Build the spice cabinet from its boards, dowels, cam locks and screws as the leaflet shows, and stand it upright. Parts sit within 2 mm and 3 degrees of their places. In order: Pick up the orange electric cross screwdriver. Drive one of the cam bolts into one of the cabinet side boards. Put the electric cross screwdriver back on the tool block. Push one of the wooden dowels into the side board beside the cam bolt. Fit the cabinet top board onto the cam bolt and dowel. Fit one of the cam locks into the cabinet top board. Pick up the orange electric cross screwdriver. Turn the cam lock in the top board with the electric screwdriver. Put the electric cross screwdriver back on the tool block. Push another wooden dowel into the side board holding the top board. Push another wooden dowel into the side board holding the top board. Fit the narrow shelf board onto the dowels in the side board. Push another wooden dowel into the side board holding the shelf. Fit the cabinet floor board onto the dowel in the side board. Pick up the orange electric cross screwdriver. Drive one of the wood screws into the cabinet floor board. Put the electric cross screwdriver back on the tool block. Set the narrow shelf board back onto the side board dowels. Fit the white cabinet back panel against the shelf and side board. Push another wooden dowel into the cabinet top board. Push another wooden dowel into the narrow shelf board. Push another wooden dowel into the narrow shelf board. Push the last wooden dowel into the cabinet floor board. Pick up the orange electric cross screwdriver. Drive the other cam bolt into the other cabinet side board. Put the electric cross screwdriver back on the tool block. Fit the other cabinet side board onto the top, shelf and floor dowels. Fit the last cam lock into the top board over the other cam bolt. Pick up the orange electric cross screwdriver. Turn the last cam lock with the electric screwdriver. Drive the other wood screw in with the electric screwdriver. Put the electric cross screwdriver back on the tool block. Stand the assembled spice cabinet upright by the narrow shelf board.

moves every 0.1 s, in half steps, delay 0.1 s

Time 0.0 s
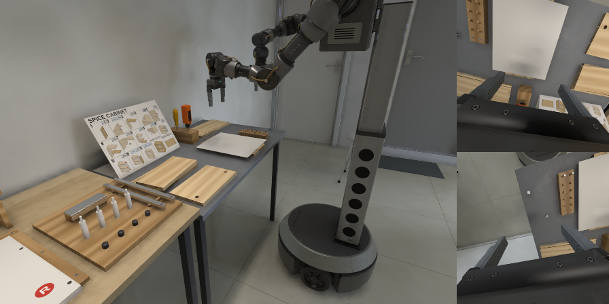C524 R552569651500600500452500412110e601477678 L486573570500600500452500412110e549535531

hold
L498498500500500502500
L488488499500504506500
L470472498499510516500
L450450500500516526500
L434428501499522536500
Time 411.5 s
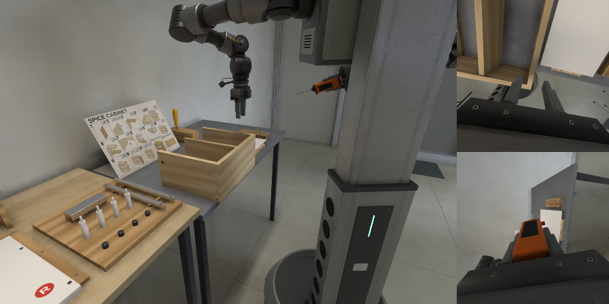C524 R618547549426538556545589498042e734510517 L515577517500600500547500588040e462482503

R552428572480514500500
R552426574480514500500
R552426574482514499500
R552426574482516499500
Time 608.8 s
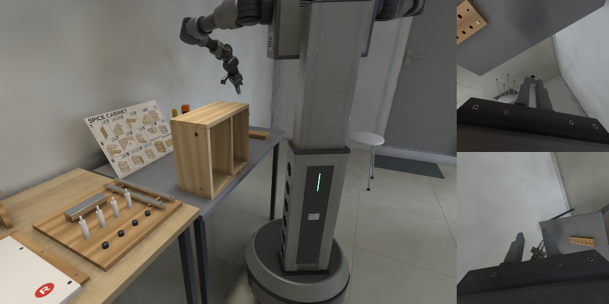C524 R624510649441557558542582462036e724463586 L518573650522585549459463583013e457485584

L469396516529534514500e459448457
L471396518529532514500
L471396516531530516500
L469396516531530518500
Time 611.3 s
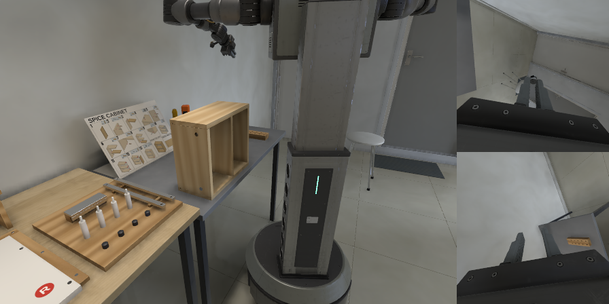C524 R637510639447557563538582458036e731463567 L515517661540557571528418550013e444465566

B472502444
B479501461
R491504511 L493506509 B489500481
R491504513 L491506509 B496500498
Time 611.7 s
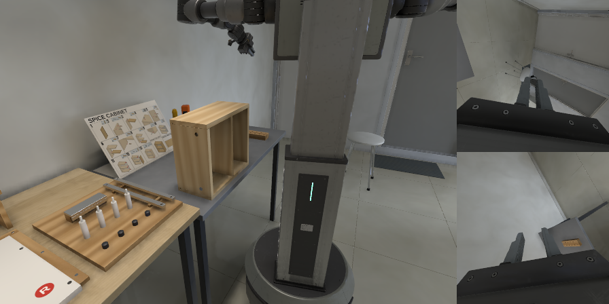C524 R659510615457556571531583453036e739463531 L543515657551557564536418544013e456465577

B498500510
B496500518
R500498496 L500498496 B493500526
R497496492 L497496492 B491500534
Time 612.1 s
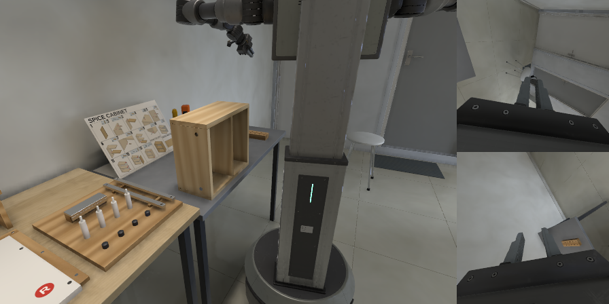C524 R656511617456557570532582453036e737463532 L538517656550557565535418546013e454465573

B488500542
R494498500 L494500496 B487500548
B485499555
L498500500 B483499561
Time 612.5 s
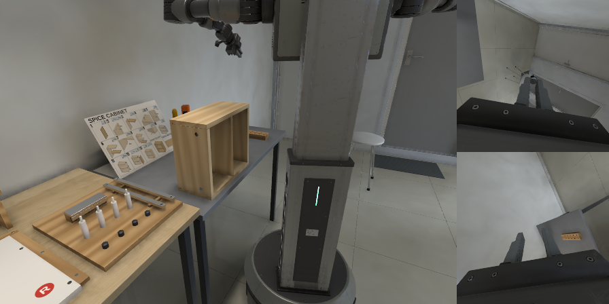C524 R639510619448557564537582457036e730463544 L517516644542557570530418549013e443465552

L500498498500498500500 B481499567
R500498494 B480499570
B479499575
B477499580
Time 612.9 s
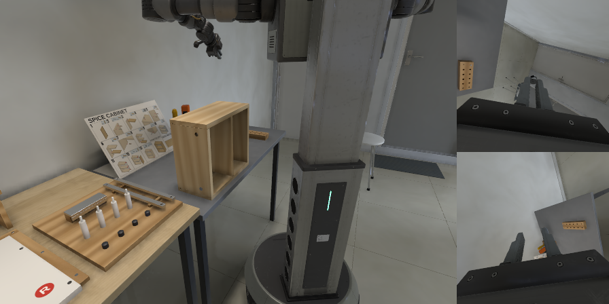C524 R611510619437557553544582465036e714463563 L487516620527557577519418554013e432465516

B477498582
R498498498 L500500498 B477498584
R500498498 B476498585
B476498584
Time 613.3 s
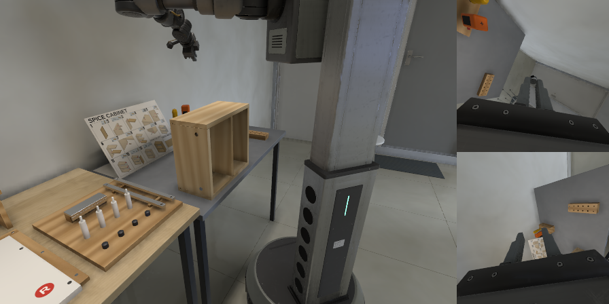C524 R576510610426557536552582477036e690463581 L455516582508557582505418557013e427465467

B476498585
L502498500 B477498584
B477498580
B478498578
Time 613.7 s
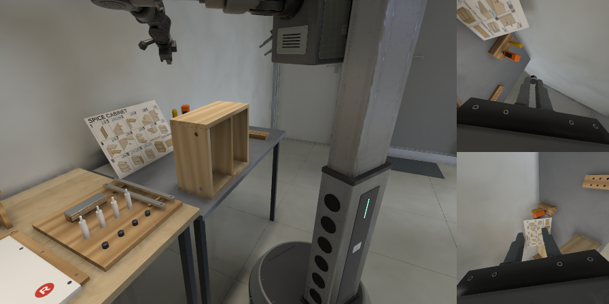C524 R543510593419557517556582490036e661463594 L434516535487557581491418557013e435465418

B478498576
B480498571
B482499564
R502500502 B483499559
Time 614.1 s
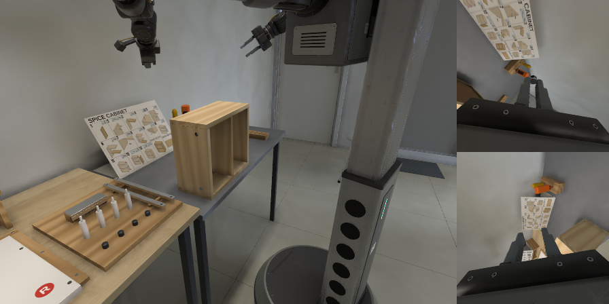C524 R519510571418557499557582503036e633463598 L425516490470557576479418553013e453465376

L500500506 B484499555
B487499548
R502500502 B489499540
L500500502 B491499533
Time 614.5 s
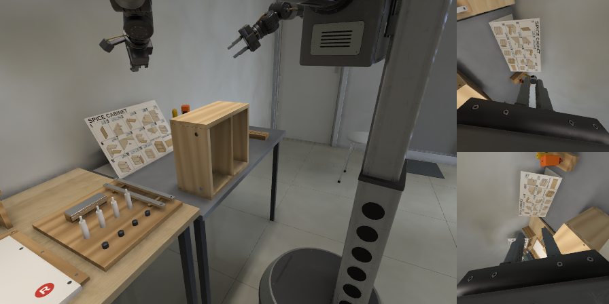C524 R504510552419557485555582512036e613463597 L425516458458557570470418549013e471465349

L500500504 B493499526
B495500517
R502500504 L500500506 B497500508
hold
